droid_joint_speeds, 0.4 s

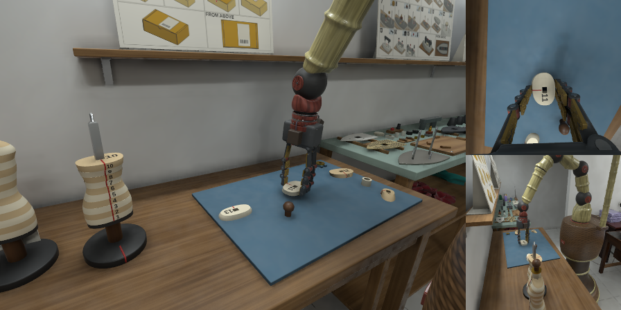R joints 4 15 41 95 1 27 -106, 550 -38 43, 4 1 -100, -98 -18 -4, 54. Torso joints 179. Camera 148 473 355, 76 -55 -34, -58 -81 1

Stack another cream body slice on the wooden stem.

[-0.31, -0.17, -0.14, 0.04, -0.08, 0.27, 1.43, 0.61, 0.000]
